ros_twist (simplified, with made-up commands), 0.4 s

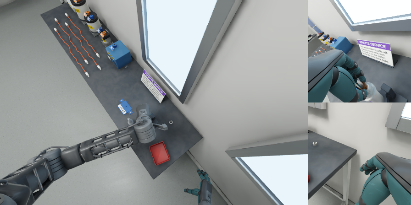R 177 -200 67, 17 38 -91, 91 -42 0, 96, tips 15 -12 123, 21 106 124, 4 106 125, -13 107 122. L 423 116 165, 7 2 -100, -89 -45 -7, 12, tips 16 -32 124, 24 -60 125, 6 -58 124, -10 -41 61. Base. Camera 214 15 933, 35 10 -93, 27 -96 0

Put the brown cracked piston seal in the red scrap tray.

right_twist: {linear: {x: 0.000, y: 0.000, z: 0.000}, angular: {x: 0.00, y: 0.00, z: 0.00}}
right_gripper: {position: 0.096}
right_thumb: {thumb_x: 0.000, thumb_y: 0.000, thumb_z: 0.000}
right_index: {index_x: 0.000, index_y: 0.000, index_z: 0.000}
right_middle: {middle_x: 0.000, middle_y: 0.000, middle_z: 0.000}
right_ring: {ring_x: 0.000, ring_y: 0.000, ring_z: 0.000}
left_twist: {linear: {x: 0.000, y: 0.001, z: 0.043}, angular: {x: 0.00, y: 0.00, z: 0.00}}
left_gripper: {position: 0.000}
left_thumb: {thumb_x: 0.000, thumb_y: -0.013, thumb_z: -0.004}
left_index: {index_x: -0.002, index_y: 0.008, index_z: -0.001}
left_middle: {middle_x: 0.001, middle_y: 0.006, middle_z: 0.000}
left_ring: {ring_x: 0.000, ring_y: 0.000, ring_z: 0.000}
cmd_vel: {linear: {x: 0.000, y: 0.000}, angular: {z: 0.000}}
